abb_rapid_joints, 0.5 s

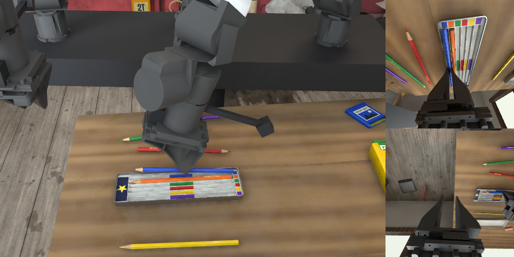R joints 11 17 105 57 90 9, 349 -236 146, 1 -1 -100, -4 100 -1, 28. L joints 43 40 100 25 77 -40, 364 3 26, 3 -34 -94, 99 10 0, 6. Camera 842 29 498, -78 -3 -63, -3 100 0
T_ROB_R: MoveAbsJ [11.5,17.1,105.5,56.7,90.5,9.3], vmax, fine, tool0;
T_ROB_R: g_MoveTo 28.3;
T_ROB_L: MoveAbsJ [42.8,40.2,99.7,25.1,76.9,-39.6], vmax, fine, tool0;
T_ROB_L: g_MoveTo 5.7;

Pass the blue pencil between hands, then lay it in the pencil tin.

T_ROB_R: g_MoveTo 28.0;
T_ROB_L: MoveAbsJ [42.8,40.0,99.7,24.5,76.1,-39.6], vmax, fine, tool0;
T_ROB_L: g_MoveTo 1.1;
